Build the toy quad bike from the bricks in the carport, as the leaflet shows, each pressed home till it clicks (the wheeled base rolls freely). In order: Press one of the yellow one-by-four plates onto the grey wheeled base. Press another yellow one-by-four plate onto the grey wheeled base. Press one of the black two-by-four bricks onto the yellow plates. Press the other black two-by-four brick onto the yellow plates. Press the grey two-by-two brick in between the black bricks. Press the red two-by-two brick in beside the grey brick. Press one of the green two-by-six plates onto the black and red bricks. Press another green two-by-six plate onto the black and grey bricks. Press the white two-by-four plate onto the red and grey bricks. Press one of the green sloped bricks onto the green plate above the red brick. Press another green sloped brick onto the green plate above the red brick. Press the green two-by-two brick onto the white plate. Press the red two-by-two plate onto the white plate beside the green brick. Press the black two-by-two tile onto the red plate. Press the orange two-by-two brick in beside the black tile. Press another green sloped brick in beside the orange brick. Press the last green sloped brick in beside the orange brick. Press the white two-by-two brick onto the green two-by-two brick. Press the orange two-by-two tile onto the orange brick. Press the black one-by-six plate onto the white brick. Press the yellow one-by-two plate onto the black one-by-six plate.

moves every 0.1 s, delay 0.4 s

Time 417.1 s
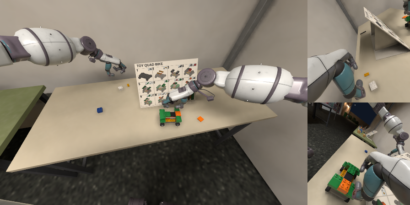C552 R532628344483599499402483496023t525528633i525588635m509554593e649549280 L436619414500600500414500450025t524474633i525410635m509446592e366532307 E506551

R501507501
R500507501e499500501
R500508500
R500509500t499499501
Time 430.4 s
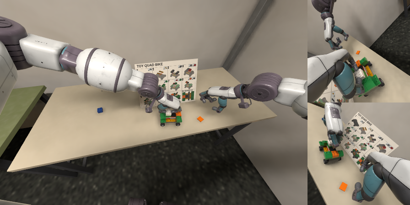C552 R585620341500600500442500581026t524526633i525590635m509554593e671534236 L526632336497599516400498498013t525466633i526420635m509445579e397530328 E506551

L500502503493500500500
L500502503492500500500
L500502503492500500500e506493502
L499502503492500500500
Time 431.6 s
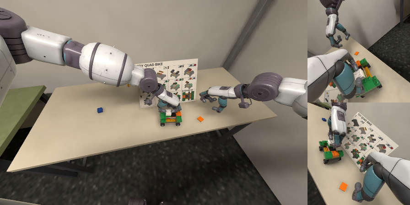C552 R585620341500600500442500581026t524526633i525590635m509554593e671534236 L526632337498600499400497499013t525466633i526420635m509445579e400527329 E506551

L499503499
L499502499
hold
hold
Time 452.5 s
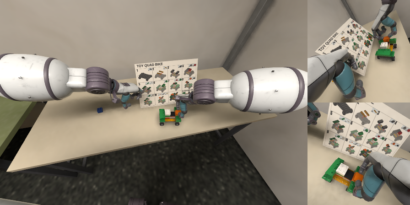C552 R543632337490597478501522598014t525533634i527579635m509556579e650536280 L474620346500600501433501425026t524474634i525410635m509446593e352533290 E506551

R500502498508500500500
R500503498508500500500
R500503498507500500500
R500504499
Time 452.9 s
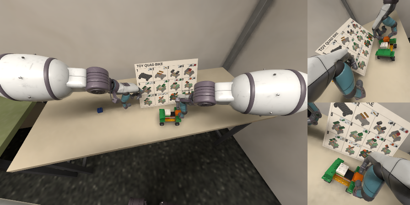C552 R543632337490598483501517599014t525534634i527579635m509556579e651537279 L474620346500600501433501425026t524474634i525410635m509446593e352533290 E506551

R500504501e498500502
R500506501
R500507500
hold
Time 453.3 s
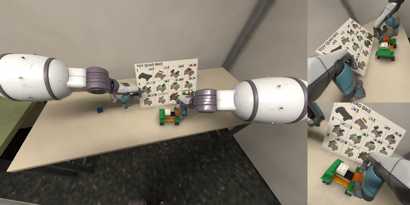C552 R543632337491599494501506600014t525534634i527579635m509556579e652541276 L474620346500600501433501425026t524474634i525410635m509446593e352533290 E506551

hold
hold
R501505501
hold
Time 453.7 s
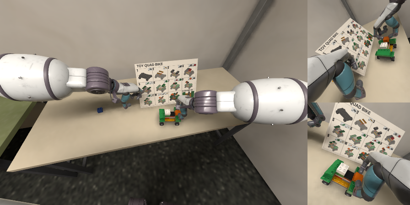C552 R543632337490599495501505600014t525534634i527579635m509556579e652540277 L474620346500600501433501425026t524474634i525410635m509446593e352533290 E506551

hold
hold
hold
R500502500
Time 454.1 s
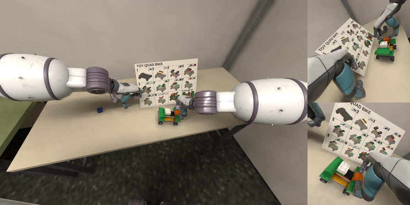C552 R543632337490599495501505600014t525534634i527579635m509556579e652540277 L474620346500600501433501425026t524474634i525410635m509446593e352533290 E506551

R500500500
R500498500
R500498500
hold
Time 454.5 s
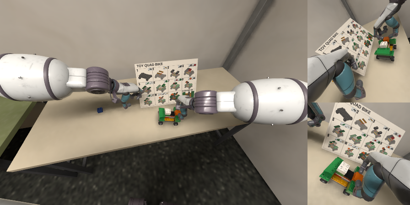C552 R543632337490599495501505600014t525534634i527579635m509556579e652540277 L474620346500600501433501425026t524474634i525410635m509446593e352533290 E506551

hold
hold
R500501500
R500503500
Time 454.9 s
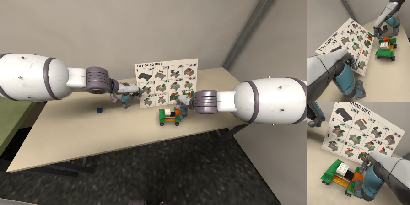C552 R543631337490599495501505600014t525534634i527579635m509556579e652540276 L474620346500600501433501425026t524474634i525410635m509446593e352533290 E506551

R500504500
R500503500
hold
hold
R500502500t500508497i500493498
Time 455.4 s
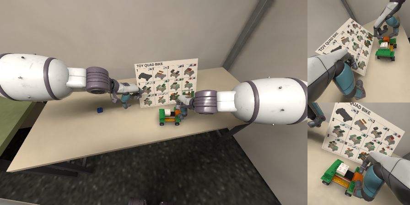C552 R543632337491599495501505600014t525534634i527579635m509556579e652540276 L474620346500600501433501425026t524474634i525410635m509446593e352533290 E506551

R500501500t500500501i500499500
Rt500499500i500501500
R500500500
R499497500t500498500i500502500
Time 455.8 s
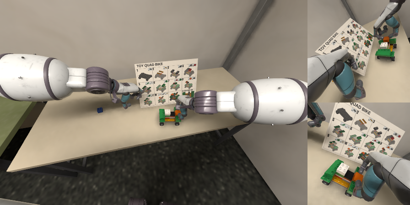C552 R543632337490599495501505600014t525534634i527579635m509556579e652541277 L474620346500600501433501425026t524474634i525410635m509446593e352533290 E506551

R499494501501500500500t500498500i500502500
R499494503503500499500t500495500i499506500m500499503
R498496504505500498500i499507500m500499508
R497498505506499497500t500498499m500498509e496500506
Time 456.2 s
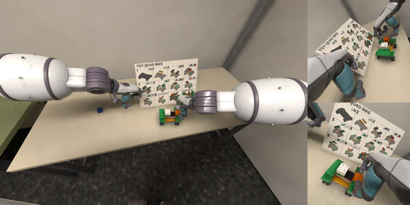C552 R543632337491599495501505600015t525533634i527580635m509556579e652540276 L474620346500600501433501425026t524474634i525410635m509446593e352533290 E506551

R497499506506499497500t499500499m500499509e495500507
R497499507507500497500i499501500m500500506e495502507
R498499507507500497500
R497499507507499497500
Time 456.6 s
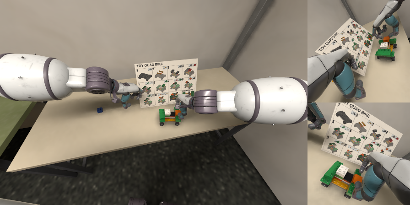C552 R542630338492600499501501600022t525528634i526586635m509555582e652540277 L474620346500600501433501425026t524474634i525410635m509446593e352533290 E506551

R497500506507499497500m500500501
R497500505506500498500
R498499505505500498500
hold
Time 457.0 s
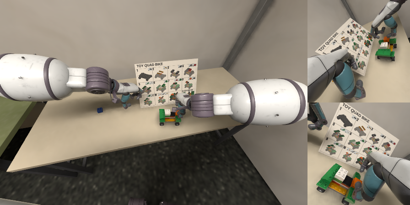C552 R541629341496600508500492600023t524528633i525588635m509554592e650541280 L474620346500600501433501425026t524474634i525410635m509446593e352533290 E506551

hold
hold
R501503500
R501506501
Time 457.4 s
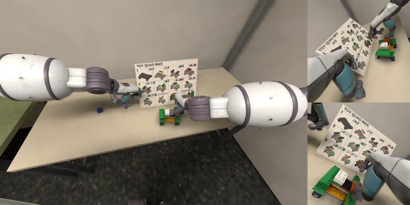C552 R541629344499599516499484599023t524528633i525588635m509554593e648543282 L474620346500600501433501425026t524474634i525410635m509446593e352533290 E506551

R501508501
R501508500e499502501
R501510500e498503502
R501512501t501498502
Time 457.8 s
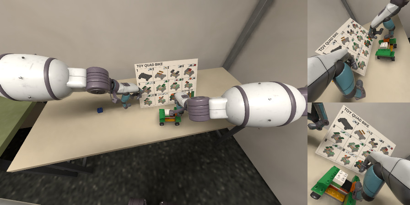C552 R541629344500599517499483599023t524528633i525588635m509554593e648544282 L474620346500600501433501425026t524474634i525410635m509446593e352533290 E506551

R501514501
R501516502t501497504
R502519502t501496504
R502520502
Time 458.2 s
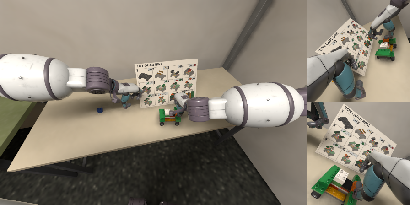C552 R541630344500599517499483599021t523530631i525588635m509554593e648544283 L474620346500600501433501425026t524474634i525410635m509446593e352533291 E506551

R503521502t502495505
Rt502494507
Rt502493508
R503519503t502492508
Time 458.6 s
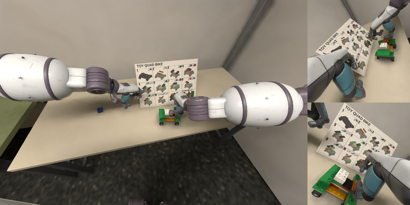C552 R540631345499599515498485599020t523531630i525588635m509554593e648544283 L474620346500600501433501425026t524474634i525410635m509446593e352533291 E506551

R503517503t502491508
R503514503
R503512502t501490508
R503510502t501490508
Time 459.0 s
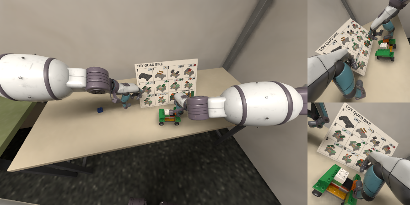C552 R540631345499599514498486599019t524532630i525588635m509554593e648544284 L474620346500600501433501425026t524474634i525410635m509446593e352533291 E506551

R503508501t501490508e499504500
R502507501t500490507
R501508500t500490506
Rt500490504
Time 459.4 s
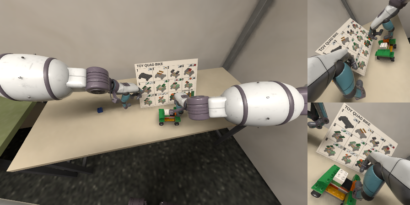C552 R541630344499599515499485599021t525530632i525588635m509554593e648544283 L474620346500600501433501425026t524474634i525410635m509446593e352533291 E506551

hold
Rt499490503
Rt499491502
R501510499502500500500
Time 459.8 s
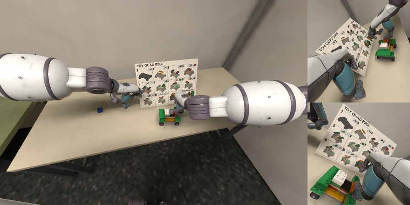C552 R541629345500599516499484599022t525529636i525588635m509554593e648542283 L474620346500600501433501425026t524474634i525410635m509446593e352533290 E506551

R501509499
R501507499t501489502i500502500
R501505499
R500503499500500500500t501489502
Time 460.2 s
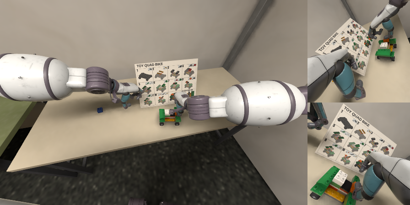C552 R541629345500599516499484599023t524528635i525588635m509554593e648543282 L474620346500600501433501425026t524474634i525410635m509446593e352533290 E506551

R500501499
R500499498500500500500
R501498497500500500500
R501497496499500500500
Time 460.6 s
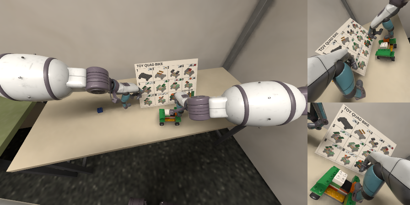C552 R541629345500599516499484599027t524525634i525590635m509554593e648543282 L474620346500600501433501425026t524474634i525410635m509446593e352533290 E506551

R501496494498500500500t500503499
R501495491497500500500t500508498
R502494488495500500500t499508498e502490497
R503493486494500500500
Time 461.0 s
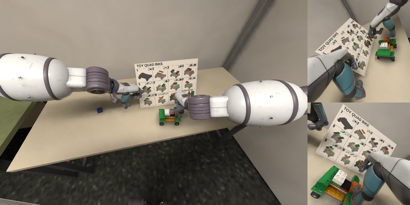C552 R541628344499599515499485599035t525517636i525590635m509554593e648542282 L474620346500600501433501425026t524474634i525410635m509446593e352533290 E506551

R503493486494500499500t500503499
R502494485494500499500
R502494486494500500500
R502496489495500500500
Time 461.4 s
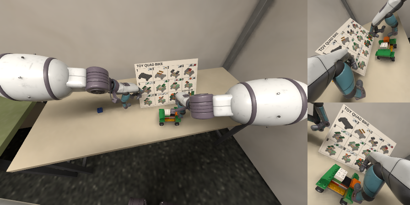C552 R541626339499600510499490600028t524524634i525590635m509554593e649540280 L474620346500600501433501425026t524474634i525410635m509446593e351533290 E506551

R501498494
hold
hold
hold
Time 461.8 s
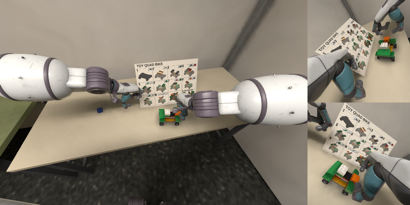C552 R542624333500600502499498600026t524526633i525590635m509554593e651537278 L474620346500600501433501425026t524474634i525410635m509446593e352533290 E506551

R500509508e498501504
R500517514500499500500e495504507
R500519512
R500515507
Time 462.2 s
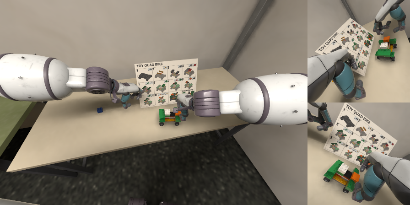C552 R542623332500600500499500600026t524526633i525590635m509554593e651536278 L474620346500600501433501425026t524474634i525410635m509446593e352533290 E506551

R500512503500500500500
R500510500
R500507499
hold
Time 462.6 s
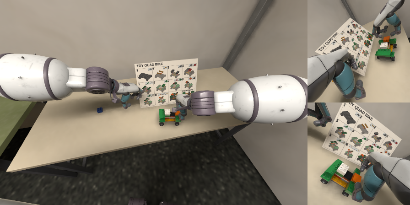C552 R542629336500600500498500600026t524526633i525590635m509554593e650538280 L474620346500600501433501425026t524474634i525410635m509446593e352533290 E506551

hold
Rt500501500i500498500
Rt500505500i501495500
hold
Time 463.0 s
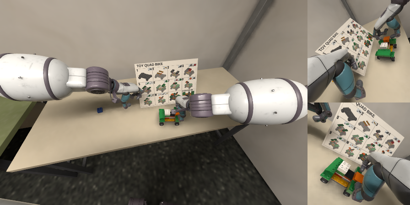C552 R542632337500600500498500600025t524526633i525590635m509554593e649540281 L474620346500600501433501425026t524474634i525410635m509446593e352533290 E506551

Ri501495500
Ri500495500
Rt499502500i500495500
Rt499502500i500495500
Ri500499500
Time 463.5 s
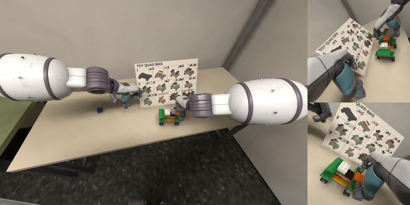C552 R542632337500600500498500600020t525530633i526586635m509554593e649540281 L474620346500600501433501425026t524474634i525410635m509446593e352533290 E506551

Rt501503498i501496498m500500499
Rt501508497i501491496m500500496
Rt502512495i502487494
Ri502488495m500500496
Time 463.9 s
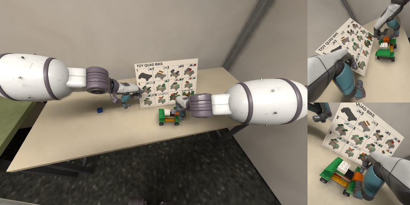C552 R542632337500600500498500600015t524532633i526581635m509554593e649540281 L474620346500600501433501425026t524474634i525410635m509446593e352533290 E506551

Rt501514495i502486494m500500496
Rm500500496
Rm500500496
Rm500500496
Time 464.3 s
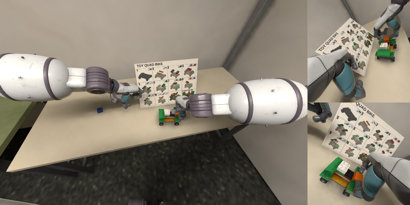C552 R542632337500600500498500600013t524533633i526580635m509554589e649540281 L474620346500600501433501425026t524474634i525410635m509446593e352533290 E506551

hold
Rm500500496
hold
hold
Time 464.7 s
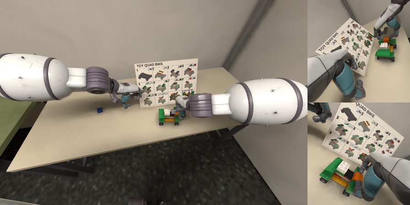C552 R542632337500600500498500600013t525534634i526580635m509554584e649540281 L474620346500600501433501425026t524474634i525410635m509446593e352533290 E506551

R500500500m500502499
R500498500
R500497500
R500497500
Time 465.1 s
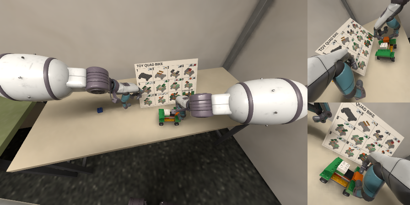C552 R542632337500600500498500600013t525534634i526580635m509554580e649540281 L474620346500600501433501425026t524474634i525410635m509446593e352533290 E506551

R500497500
R500497500
hold
R500499500
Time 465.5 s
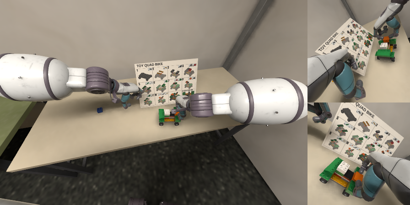C552 R543631337500600500498500600014t525534634i526580635m509556579e649540280 L474620346500600501433501425026t524474634i525410635m509446593e352533290 E506551

hold
hold
R499500501495500501500
R499501502491500502500
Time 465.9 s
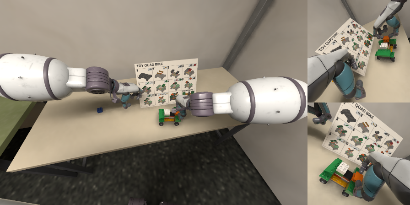C552 R543630337500600500498500600014t525534634i526580635m509556579e649540280 L474620346500600501433501425026t524474634i525410635m509446593e352533290 E506551

R499500503489501502500e496489505
R500500503489501502500
R500499503489501502500
R500501503489500502500
R500500502493500501500
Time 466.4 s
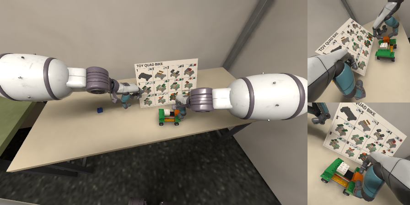C552 R542631337498600492498508600014t525534634i526579635m509556579e649538281 L474620346500600501433501425026t524474634i525410635m509446593e352533290 E506551

hold
hold
hold
R500501499502501501500
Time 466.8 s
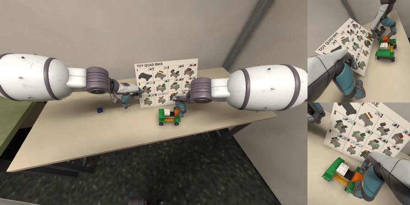C552 R542631337496597477498523597014t525534634i526579635m509556579e648535283 L474620346500600501433501425026t524474634i525410635m509446593e352533290 E506551

R500502498504501502500
R500504498503501502500
R500504498
hold
R500501498
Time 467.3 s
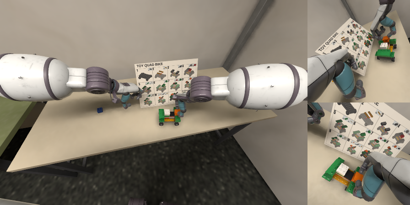C552 R542631337495597477499523597014t525534634i526579635m509556579e648535283 L474620346500600501433501425026t524474634i525410635m509446593e352533290 E506551

hold
R500501497
R500500499e499497501
R500500501
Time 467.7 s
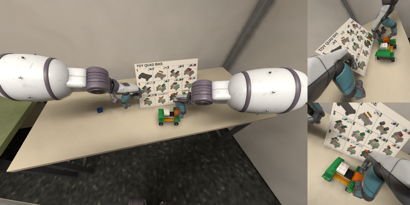C552 R542632337493598480499520598014t525534634i526579635m509556579e649537281 L474620346500600501433501425026t524474634i525410635m509446593e351533290 E506551

R500500501
R500501499501500500500
R500501498504500500500
R500501498507500500500
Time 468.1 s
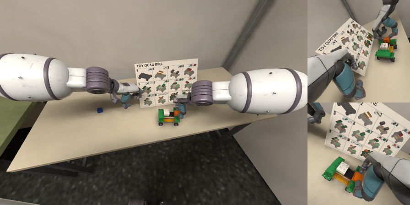C552 R542632336493598480499520598014t525534634i526580635m509556579e649537281 L474620346500600501433501425026t524474634i525410635m509446593e352533290 E506551

R500501498508500500500
R500501498508500501500
R500502498508500501500
R500502499507500500500
